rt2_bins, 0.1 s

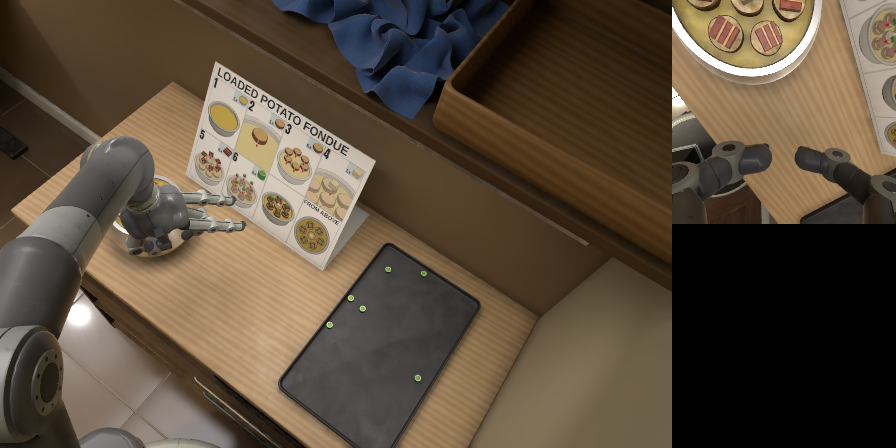R 406 400 956, 16 -3 -99, 96 -21 16, 20, tips 0 -23 158, 30 125 157, 0 20 160, -30 123 159. Base. Camera 285 -141 1923, 36 35 -87, 79 -61 8

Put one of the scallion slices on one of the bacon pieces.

0 139 109 125 128 129 128 221 128 128 128 128 128 128 128 128 128 128 127 128 128 128 128
